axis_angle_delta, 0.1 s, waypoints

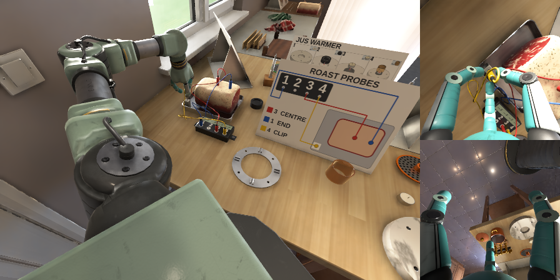R 335 -429 1123, 0 0 -100, 42 91 0, 142, tips 0 -82 147, 71 41 147, -71 41 147. L 365 719 961, 19 23 -96, 91 32 25, 25, tips 0 20 147, 18 -10 147, -18 -10 146. Base. Head 57 48. Camera 67 67 1423, 37 56 -74, 83 -55 0

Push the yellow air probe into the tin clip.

right position: 0.0 0.0 0.0; rotation: 0.93 0.34 0.11 0.4
left position: 0.1 -0.1 0.1; rotation: -0.77 0.64 -0.01 16.5; gripper: 2.6; thumb: 0.0 0.1 0.0; index: 0.0 0.0 0.0; middle: 0.0 0.0 0.0
base: 0.0 0.0 0.0
head: -0.4 0.0
